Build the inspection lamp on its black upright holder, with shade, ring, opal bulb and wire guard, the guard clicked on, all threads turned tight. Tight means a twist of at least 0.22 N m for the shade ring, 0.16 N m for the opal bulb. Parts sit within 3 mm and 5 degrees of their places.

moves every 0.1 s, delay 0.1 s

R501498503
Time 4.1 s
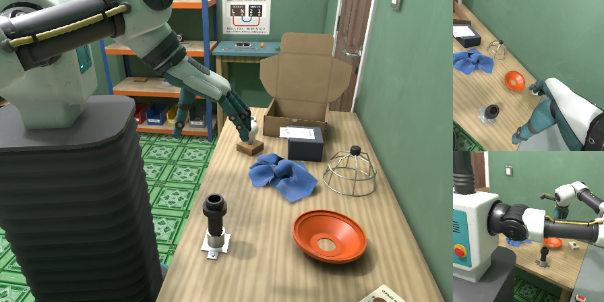C529 R491561381500600500600500506096t515488623i521606624m504606625r487607622l472604602e412521323

hold
Ri501500500r500489501l500498501
Ri502500500m501500500r500458494l502476507
Ri502500500m502500500r502437467l506446496
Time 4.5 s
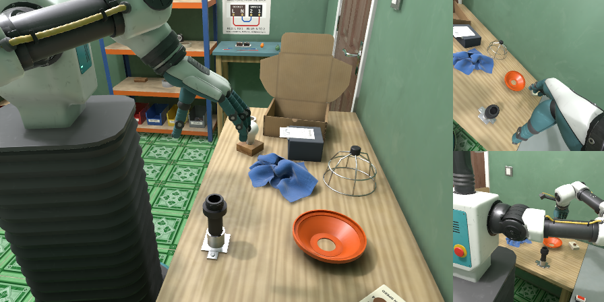C529 R491561381500600500600500506096t515488623i522605624m504606625r487589622l472597606e412521323

Rm502500500r503450448l507439468
Rr502478457l505462455
Rl501489465
Rl500501487
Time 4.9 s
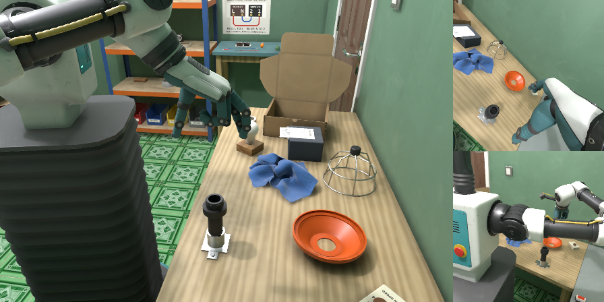C529 R491561381500600500600500506096t515488623i523606624m506606625r490540571l479537566e412521323

Rr500500498l501500496
R502496503r500500498l501500498
R501489503r500500498e503505500
R501480503r500500498e504504500
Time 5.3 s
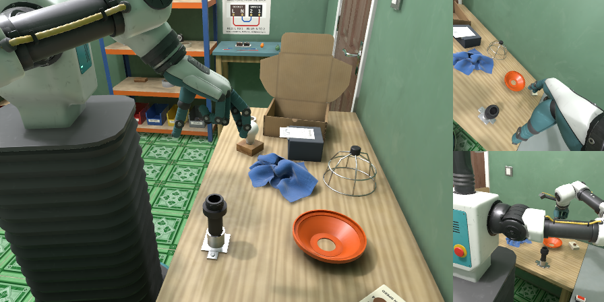C529 R491558381500600500600500506096t515488623i523606624m506606625r490539568l479538561e413522323

R501472503l500501499e506502501
R501471503e509504503
R502474503r500501499l500501499e507498503
R502476503e503488502
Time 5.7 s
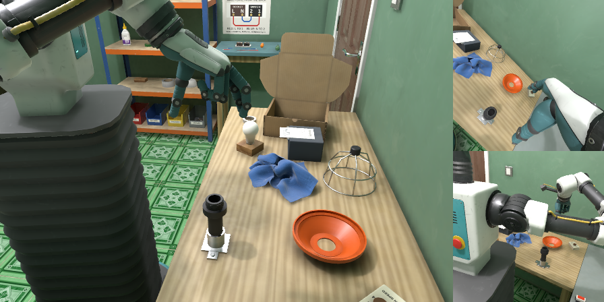C529 R491548381500600501600500506096t515488623i523606624m506606625r490540567l479539560e416523324

R502478502e500482501
R501480503e499480500
R501485503e495474499
hold
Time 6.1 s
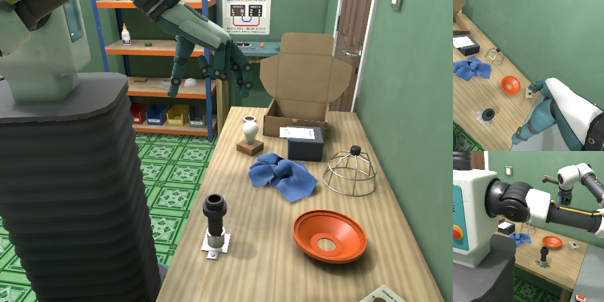C529 R491540381500600500600500506096t515488623i523606624m506606625r490540566l479539560e416516324

hold
hold
hold
hold
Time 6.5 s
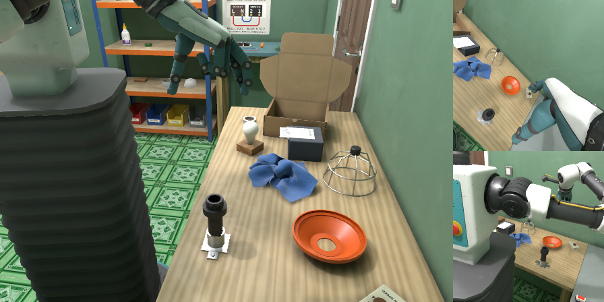C529 R491540381500600500600500506096t515488623i523606624m506606625r490540566l479539560e416515324

hold
hold
R501498505502501500500
R501498508504501501500
R500498510506502502500
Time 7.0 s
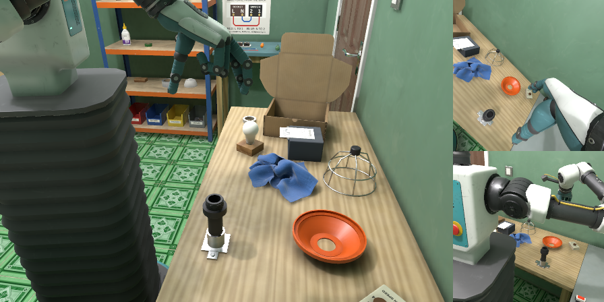C529 R491540383499600504600501505096t515488623i523606624m506606625r490540566l479539560e416515324

R500498512509503502500
R500498514511504503500
R500497517513505503500
R501497520516505504500
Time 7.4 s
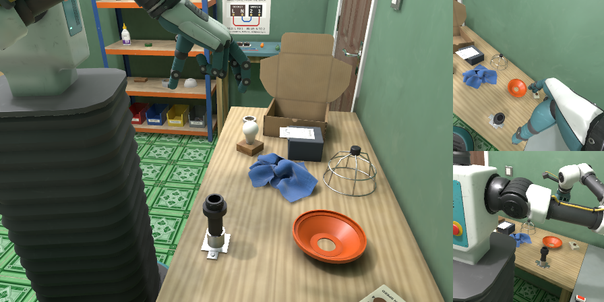C529 R490540388496598519600504500096t515488623i523606624m506606625r490540566l479539560e416517324

R501496521518506505500
R501494522519507506500
R501492523522508508500
R501490524524509509500
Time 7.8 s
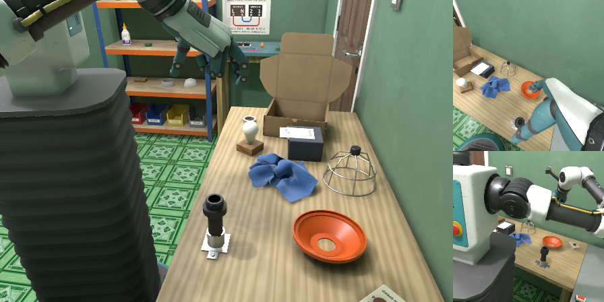C529 R490538397492588546599514492096t515488623i523606624m506606625r490540566l479539560e417521325

R501488524525511510500
R502485523527512512500
R504482522529512514500
R506480520530512516500
